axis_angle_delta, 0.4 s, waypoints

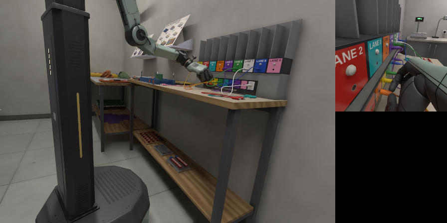R 645 -226 898, 50 -30 -81, -31 -94 15, 0, tips 19 43 129, 25 66 132, 8 54 77, -13 51 69. Base. Camera -310 -827 934, 69 69 -23, 72 -69 7

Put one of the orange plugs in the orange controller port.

position: 1.6 -0.2 0.2; rotation: 0.04 -0.61 0.79 0.1; thumb: 0.7 2.1 -1.2; index: 0.4 -1.9 -1.3; middle: 0.0 0.0 -0.1; ring: 0.0 0.1 -0.1
base: 0.0 0.0 0.0
